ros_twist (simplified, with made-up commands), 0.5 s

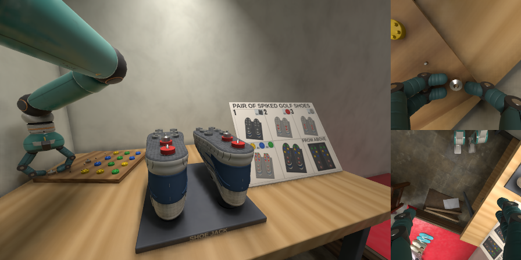R 412 -151 347, 0 0 -100, 1 100 0, 126, tips 0 -75 146, 12 74 147, -12 74 147. L 104 717 20, 0 -1 -100, -100 -6 0, 23, tips 0 21 130, 12 -20 131, -12 -20 131. Base. Head 46 11. Camera 171 67 257, 68 70 -19, 72 -70 0

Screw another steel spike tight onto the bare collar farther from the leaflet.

right_twist: {linear: {x: 0.000, y: 0.000, z: 0.000}, angular: {x: 0.00, y: 0.00, z: 0.00}}
right_gripper: {position: 0.126}
right_thumb: {thumb_x: 0.000, thumb_y: 0.000, thumb_z: 0.000}
right_index: {index_x: 0.000, index_y: 0.000, index_z: 0.000}
right_middle: {middle_x: 0.000, middle_y: 0.000, middle_z: 0.000}
left_twist: {linear: {x: 0.000, y: 0.000, z: -0.008}, angular: {x: 0.00, y: 0.00, z: 0.00}}
left_gripper: {position: 0.016}
left_thumb: {thumb_x: 0.000, thumb_y: -0.009, thumb_z: 0.000}
left_index: {index_x: 0.000, index_y: 0.009, index_z: 0.000}
left_middle: {middle_x: 0.000, middle_y: 0.011, middle_z: -0.001}
cmd_vel: {linear: {x: 0.000, y: 0.000}, angular: {z: 0.000}}
head: {pan: 0.00, tilt: 0.00}
